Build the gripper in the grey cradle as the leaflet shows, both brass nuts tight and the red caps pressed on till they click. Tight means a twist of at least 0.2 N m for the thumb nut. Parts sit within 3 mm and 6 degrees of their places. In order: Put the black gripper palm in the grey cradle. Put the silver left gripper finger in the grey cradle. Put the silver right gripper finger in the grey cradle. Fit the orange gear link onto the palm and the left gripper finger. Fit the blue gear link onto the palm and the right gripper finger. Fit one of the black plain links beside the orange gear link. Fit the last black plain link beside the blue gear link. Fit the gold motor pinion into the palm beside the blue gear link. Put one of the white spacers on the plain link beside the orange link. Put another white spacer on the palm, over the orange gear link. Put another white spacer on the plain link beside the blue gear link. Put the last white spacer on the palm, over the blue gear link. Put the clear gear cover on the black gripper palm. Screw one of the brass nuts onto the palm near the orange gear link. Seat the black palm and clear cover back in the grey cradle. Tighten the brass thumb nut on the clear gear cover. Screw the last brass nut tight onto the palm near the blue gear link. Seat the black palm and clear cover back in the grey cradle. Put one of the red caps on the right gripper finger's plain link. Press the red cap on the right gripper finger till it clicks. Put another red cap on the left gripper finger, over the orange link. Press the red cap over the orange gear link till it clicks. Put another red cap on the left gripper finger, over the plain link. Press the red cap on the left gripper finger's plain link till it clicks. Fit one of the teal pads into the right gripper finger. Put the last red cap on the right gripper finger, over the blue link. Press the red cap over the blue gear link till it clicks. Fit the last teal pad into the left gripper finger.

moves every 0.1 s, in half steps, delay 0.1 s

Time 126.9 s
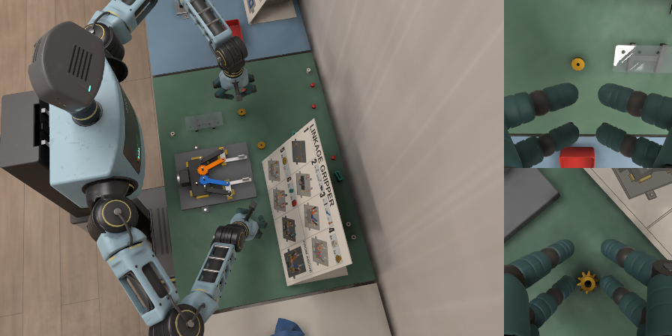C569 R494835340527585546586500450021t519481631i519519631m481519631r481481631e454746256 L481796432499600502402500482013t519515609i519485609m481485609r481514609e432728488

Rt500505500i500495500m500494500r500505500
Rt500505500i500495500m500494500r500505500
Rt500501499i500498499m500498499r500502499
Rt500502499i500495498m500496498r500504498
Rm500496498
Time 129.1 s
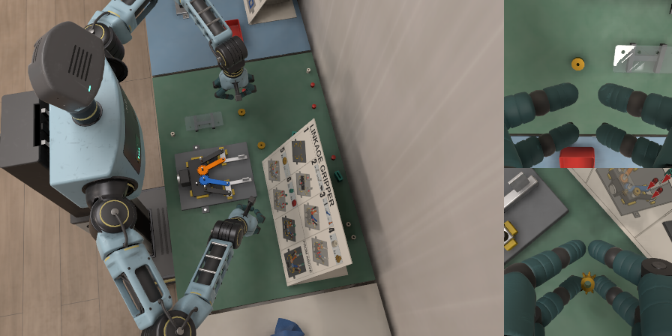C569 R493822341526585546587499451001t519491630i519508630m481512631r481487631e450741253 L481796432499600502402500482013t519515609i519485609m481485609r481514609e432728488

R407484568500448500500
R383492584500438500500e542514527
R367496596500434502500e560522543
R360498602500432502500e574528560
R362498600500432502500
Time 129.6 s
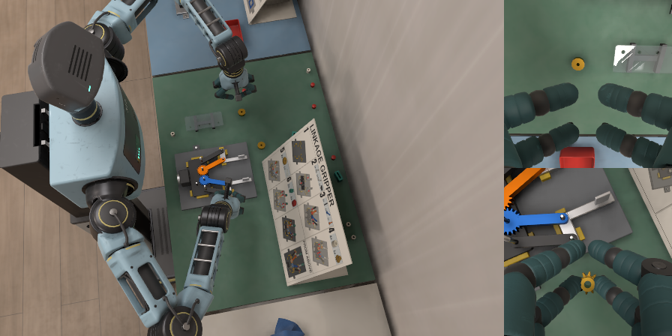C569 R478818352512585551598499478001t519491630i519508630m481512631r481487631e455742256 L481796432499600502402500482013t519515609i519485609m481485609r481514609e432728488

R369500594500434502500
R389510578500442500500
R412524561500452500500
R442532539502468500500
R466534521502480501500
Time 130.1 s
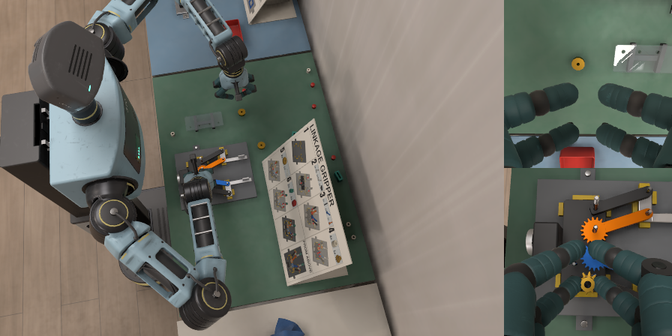C569 R453819370489585551598500521001t519491630i519508630m481512631r481487631e469750271 L481796432499600502402500482013t519515609i519485609m481485609r481514609e432728488

R483524508
R492514502
R498506499500500500500
hold
hold
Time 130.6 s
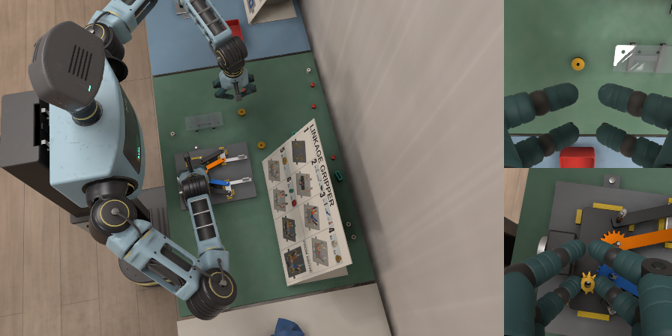C569 R447824374483585550595500532001t519491630i519508630m481512631r481487631e471753276 L481796432499600502402500482013t519515609i519485609m481485609r481514609e432728488

hold
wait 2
R498502500500494500500
R500506500498488500500
R500508500
R500508500
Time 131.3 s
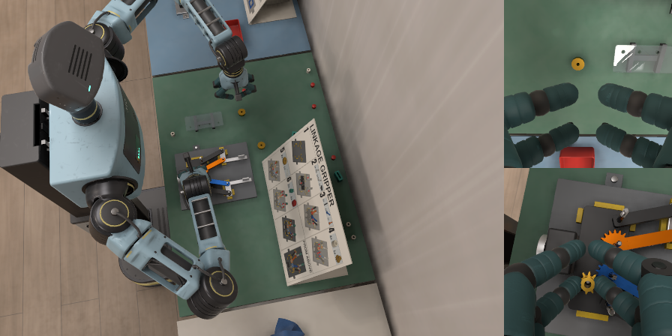C569 R447825374481585549594500535001t519491630i519508630m481512631r481487631e472753276 L481796432499600502402500482013t519515609i519485609m481485609r481514609e432728488

R498508500
R498508499
R498506499
hold
hold
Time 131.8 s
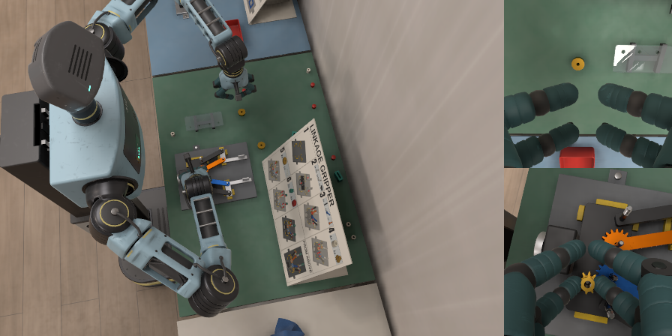C569 R447826374480585549593501537001t519491630i519508630m481512631r481487631e472753277 L481796432499600502402500482013t519515609i519485609m481485609r481514609e432728488

hold
R498504500
R498508500
R498510500
R498510499502498500500
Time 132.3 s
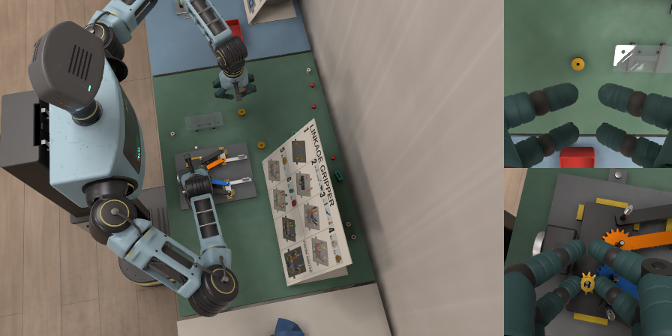C569 R447827374480585549593501537001t519491630i519508630m481512631r481487631e472753277 L481796432499600502402500482013t519515609i519485609m481485609r481514609e432728488

R498508499
R498508499
R498508499500500500500
R498508500
R498508500
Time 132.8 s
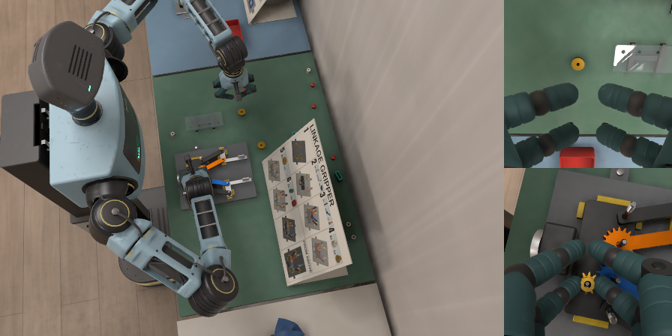C569 R447829374480585549593500538001t519491630i519508630m481512631r481487631e472754277 L481796432499600502402500482013t519515609i519485609m481485609r481514609e432728488

R498508500
R498506499
R498506499
hold
hold
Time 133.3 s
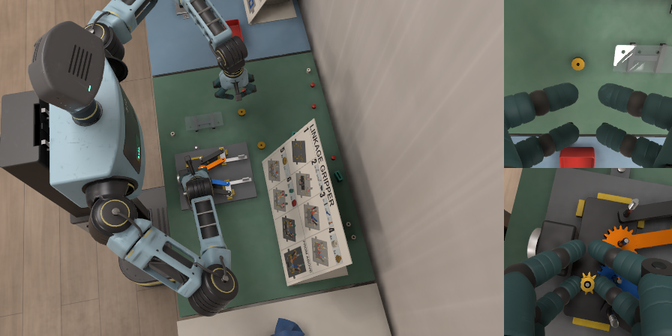C569 R447830374480585549593500537001t519491630i519508630m481512631r481487631e472755278 L481796432499600502402500482013t519515609i519485609m481485609r481514609e432728488

hold
Rt500499500i500501500m500497499r500503498
Rt500496500i500505501m500501500r500500499
Rt500493501i500508502m500505501r500496500
Rt500493501i500509501m500506501r500495500
Rt500494501m500507501
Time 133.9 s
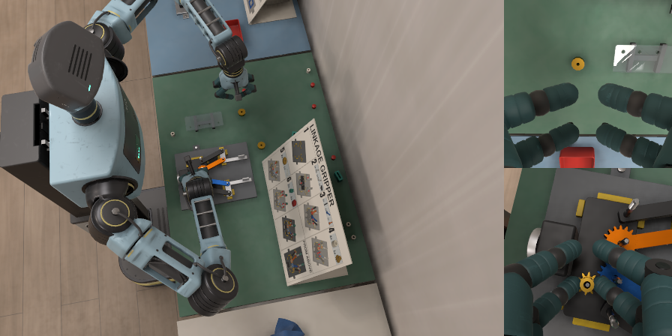C569 R447831374480585549593500537010t519487630i519513631m481512630r481485631e472755278 L481796432499600502402500482013t519515609i519485609m481485609r481514609e432728488

Rt500494501m500508501r500496500
Rt500493501m500509501
Rt500493501m500508501r500496500
Rt500493502m500508502r500497501
R498500500t500495502m500507502
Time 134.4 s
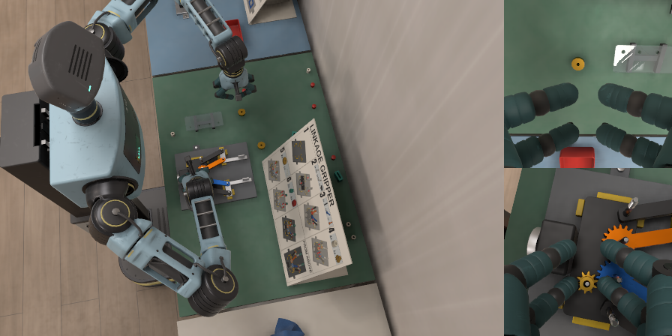C569 R447830374480585549593500537019t519483630i519518631m481516630r481483630e472755278 L481796432499600502402500482013t519515609i519485609m481485609r481514609e432728488

R499494502t499500500i500497499m500499500r500501500
R499484502t500505498i500491497m500493498r500507498
R497468503t500509497i500488496m500488496r500512496
R495456505500498500500t500500501i500503501m500502501r500499501
R486458520498490499500
R474470544498476499500t500495502i500508503e540486564
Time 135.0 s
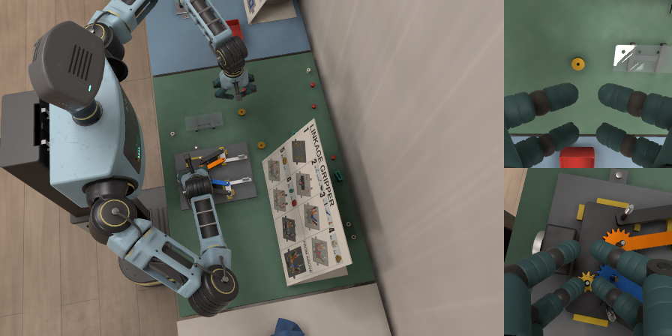C569 R447827374480585549593500538007t519487629i519510628m481511629r481489629e472753277 L481796432499600502402500482013t519515609i519485609m481485609r481514609e432728488

R457484578495460497500e555500616
R439494614493448496500e557508667
R423498640492440494500
R413496657492436492500
R409496658494436491500
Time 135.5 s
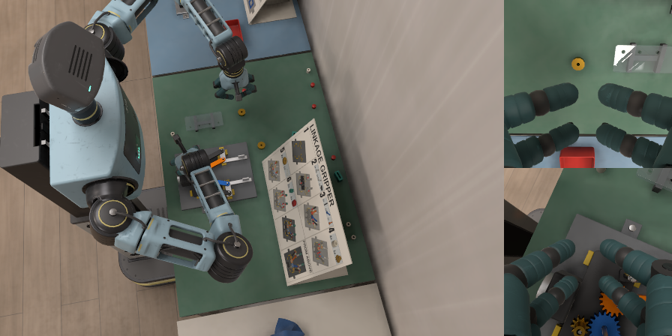C569 R439824390470587539580501560020t519482631i519518631m481518631r481482631e481753301 L481796432499600502402500482013t519515609i519485609m481485609r481514609e432728488

R413494649496436493500
R425498623498444492500
R444508590499456494500
R462512557501472496500
R480510529
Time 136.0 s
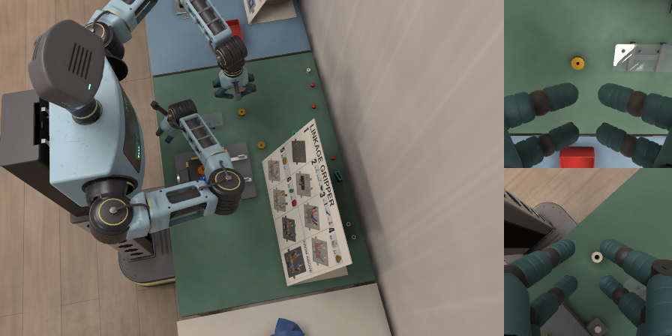C569 R423824417462590520549501587020t519482631i519518631m481518631r481482631e476756339 L481796432499600502402500482013t519515609i519485609m481485609r481514609e432728488

R492504510502494500500
hold
hold
hold
hold
hold
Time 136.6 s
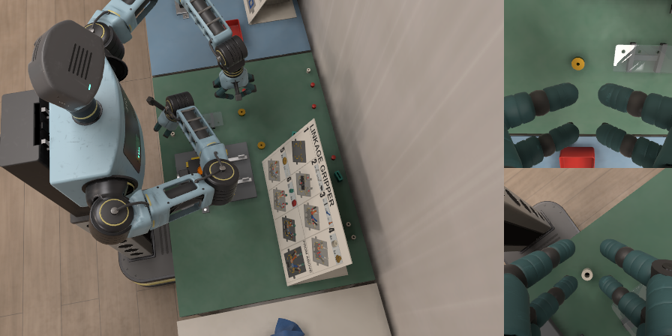C569 R421825421462590518543500590020t519482631i519518631m481518631r481482631e473757344 L481796432499600502402500482013t519515609i519485609m481485609r481514609e432728488

hold
R499500496
R501502496
hold
R499500496
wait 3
R498508499
R498518499
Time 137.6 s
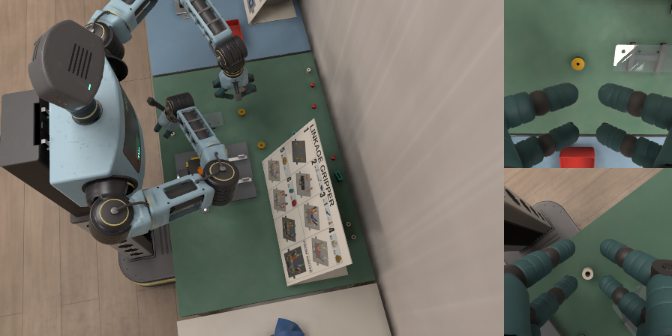C569 R421825421462590518544500590020t519482631i519518631m481518631r481482631e474757343 L481796432499600502402500482013t519515609i519485609m481485609r481514609e432728488

R498532499
R497542497500500498500
R497544497
R497540497
R499532496
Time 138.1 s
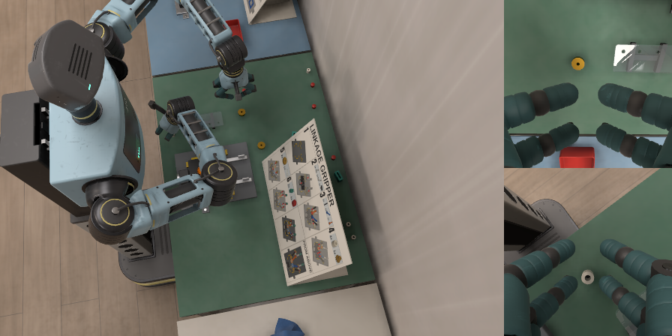C569 R421832421462591518543500590020t519482631i519518631m481518631r481482631e472759344 L481796432499600502402500482013t519515609i519485609m481485609r481514609e432728488

R500526498
R498518499
R498512499
hold
R500504498
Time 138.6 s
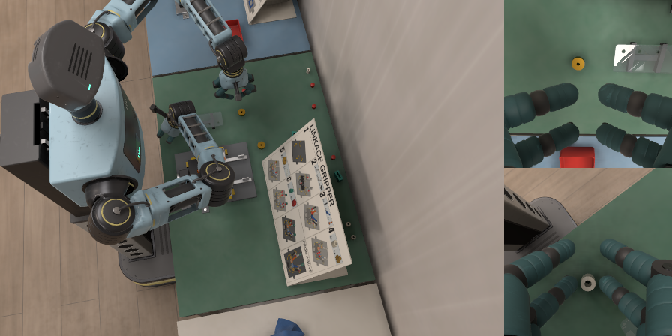C569 R421837421462591518543500590020t519482631i519518631m481518631r481482631e470762344 L481796432499600502402500482013t519515609i519485609m481485609r481514609e432728488

hold
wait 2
Rt500506500i500495500m500495500r500505500
R499502496
Rt500506500i500495500m500495500r500506500
Rt500501500i500499500m500499500r500502500
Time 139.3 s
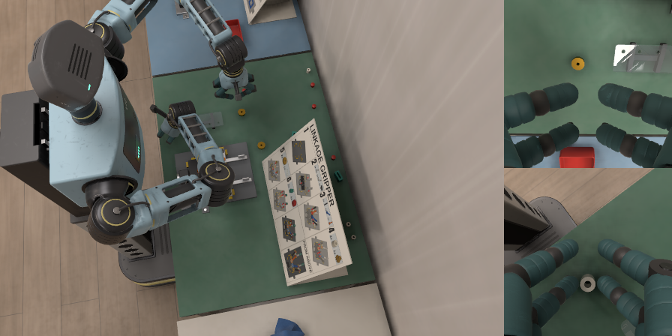C569 R421837421462591518543500590015t519485631i519516631m481516631r481483631e470762344 L481796432499600502402500482013t519515609i519485609m481485609r481514609e432728488

Rt500502499i500497499m500497499r500503499
Rt500502499i500497499r500504499
hold
Rm500497499
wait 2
R500492498
R500476498
R500448498
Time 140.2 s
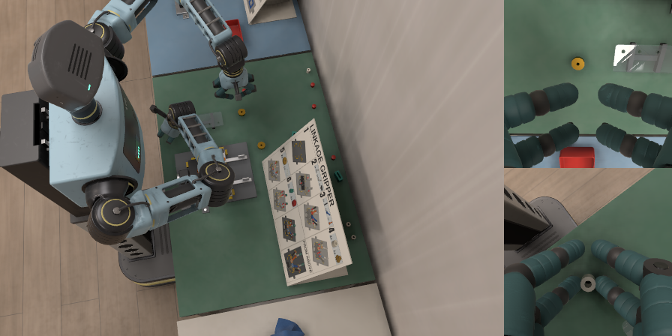C569 R421837420462591518544500590004t519490630i519510630m481513631r481487631e470762344 L481796432499600502402500482013t519515609i519485609m481485609r481514609e432728488

R500422498
R502414493
R512420483500504500500
R532442463500512500500
R556464441500520500500
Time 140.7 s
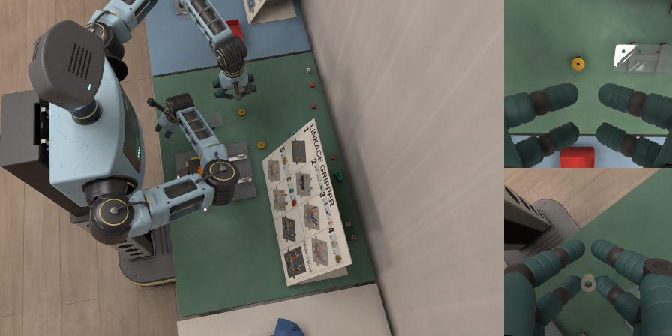C569 R422824420463591519544500590004t519490630i519510630m481514631r481487631e474755342 L481796432499600502402500482013t519515609i519485609m481485609r481514609e432728488

R582482416500526502500
R600492397500530502500
R605496392500532500500
R597500398500532500500
R575504420498526500500
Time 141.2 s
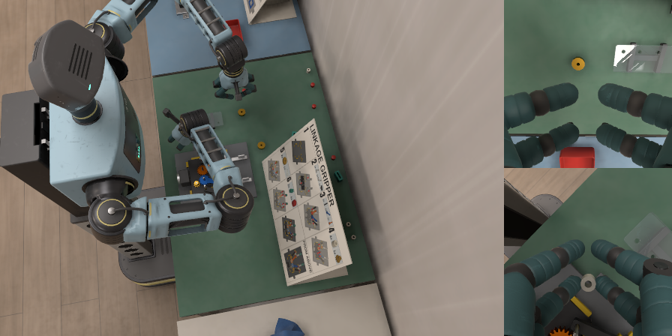C569 R435820407466591525557499582004t519490630i519510630m481514631r481487631e483750321 L481796432499600502402500482013t519515609i519485609m481485609r481514609e432728488

R552510442498520500500
R529510466
hold
hold
hold
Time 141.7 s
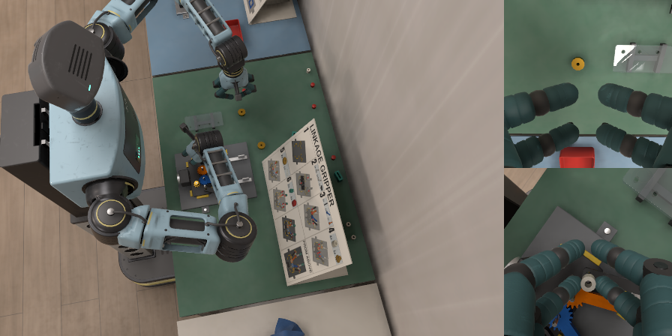C569 R448821394470591529569500573004t519490630i519510630m481514631r481487631e484749307 L481796432499600502402500482013t519515609i519485609m481485609r481514609e432728488

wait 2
R500504498498500500500
R500506498498500499500
R498508499
R498508499
R498508499
